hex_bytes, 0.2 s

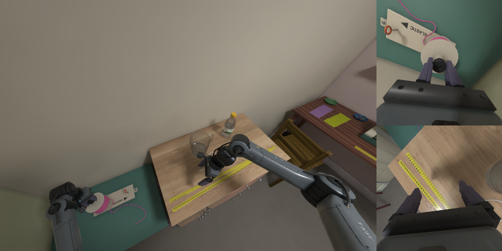R 70 688 237, -46 89 -7, 6 11 99, 94. L -564 836 136, 0 100 0, -77 0 -64, 32. Base. Camera 977, 0 76 65, 100 0 0

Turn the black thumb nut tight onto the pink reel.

8008008008008008000008007FF8047F87FDD4FB0B800800800
